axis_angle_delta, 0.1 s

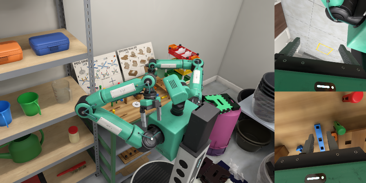R 568 -358 69, 1 0 -100, -17 -99 0, 36. L 39 268 397, -43 23 -87, -3 -97 -24, 110. Base. Camera -418 921 1166, 53 -60 -60, -71 -70 7

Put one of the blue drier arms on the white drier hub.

right position: 0.0 0.0 0.0
left position: 1.8 -3.9 1.1; rotation: -0.05 1.00 -0.04 6.5
base: 0.0 0.0 0.0
